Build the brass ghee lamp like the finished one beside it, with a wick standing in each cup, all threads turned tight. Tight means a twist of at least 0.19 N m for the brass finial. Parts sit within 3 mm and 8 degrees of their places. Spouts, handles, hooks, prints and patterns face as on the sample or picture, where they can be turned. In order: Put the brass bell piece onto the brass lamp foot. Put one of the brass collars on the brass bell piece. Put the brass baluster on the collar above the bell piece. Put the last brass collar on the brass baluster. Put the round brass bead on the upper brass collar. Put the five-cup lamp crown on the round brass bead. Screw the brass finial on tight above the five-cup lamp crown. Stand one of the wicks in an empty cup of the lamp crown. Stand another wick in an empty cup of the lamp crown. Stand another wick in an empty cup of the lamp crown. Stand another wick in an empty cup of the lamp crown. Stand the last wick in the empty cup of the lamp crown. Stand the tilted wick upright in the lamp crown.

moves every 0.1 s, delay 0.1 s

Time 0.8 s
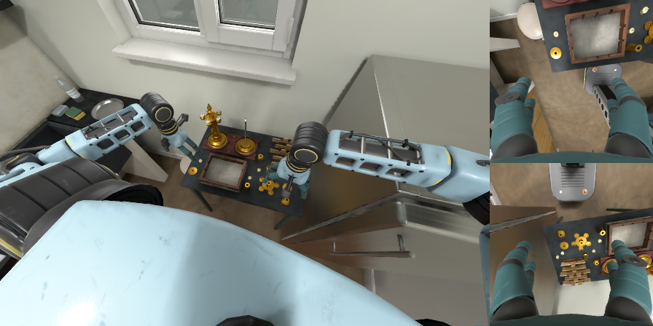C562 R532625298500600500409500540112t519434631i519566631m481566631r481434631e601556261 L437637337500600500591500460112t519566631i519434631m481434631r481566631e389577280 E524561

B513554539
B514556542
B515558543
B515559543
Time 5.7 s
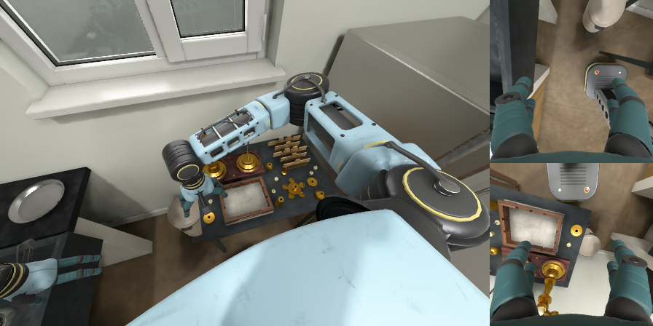C556 R462626295500600500416500446112t519434631i519566631m481566631r481434631e528558332 L377638238500600500584500554112t519566631i519434631m481434631r481566631e397578164 E467556

hold
hold
hold
hold
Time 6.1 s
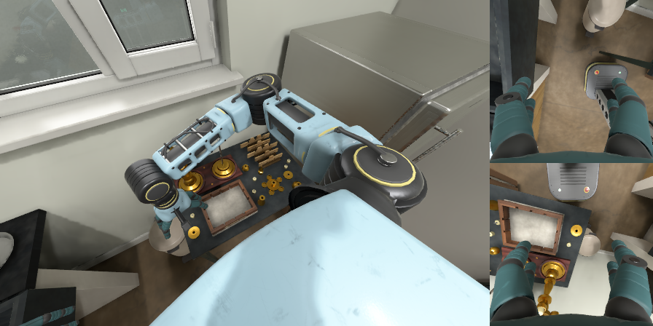C555 R452626288500600500426500432112t519434631i519566631m481566631r481434631e510558336 L378638217500600500574500568112t519566631i519434631m481434631r481566631e410579148 E457555

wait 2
R505500504t500507500i500493500m500493500r500507500
R510501509499498500500t500512500i500488500m500488500r500512500
R520504518498494498500t500511500i500489500m500489500r500511500
R529507527496488496500t500511499i500489499m500489499r500511499
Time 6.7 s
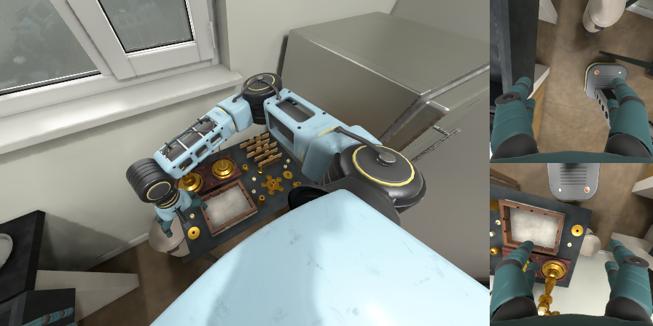C555 R453626289500600500427500432103t519441632i519560632m481560632r481440632e511558337 L378639217500600500574500568112t519566631i519434631m481434631r481566631e411579148 E457555

R540512535495483493500t500511500i500489500m500489500r500511500
R547515539494478491500t500511500i500489500m500489500r500511500
R552518540493475490500t500501500i500499500m500499500r500501500
R554519539494473488500t500510500i500485500m500485500r500515500e540497506
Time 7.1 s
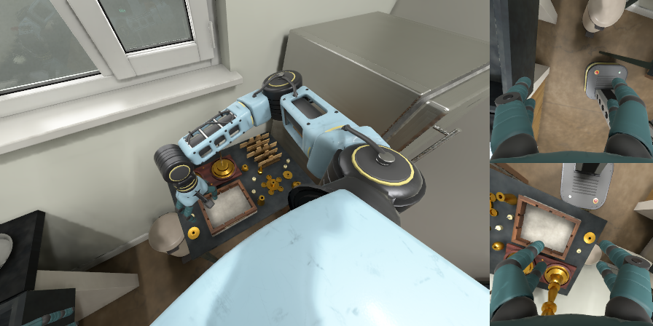C555 R465630300507600495441500419075t519455631i519547631m481547631r481453631e525559341 L378638217500600500574500568112t519566631i519434631m481434631r481566631e410579147 E457555

R555521538495472487500t500504500i500496500m500496500r500504500
R554521536496470486500i500496500m500496500r500504500
R554521534497469485500
R554521532498469484500
